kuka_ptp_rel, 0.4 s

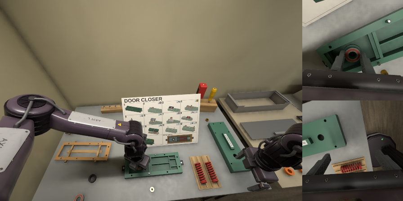R joints 7 117 -47 131 -44 -2 37, 254 -420 112, 0 0 -100, -98 18 0, 110. L joints 84 16 -118 106 -63 -13 148, 345 37 27, 0 0 -100, -49 -87 0, 36. Torso joints 829. Base. Head -5 44. Camera 136 -10 694, 71 -6 -70, -8 -100 0

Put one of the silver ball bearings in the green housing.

R: PTP_REL {A1 0.02, A2 0.03, A3 -0.05, A4 0.02, A5 0.04, A6 -0.01, A7 -0.01}
L: GRIP(47.3)
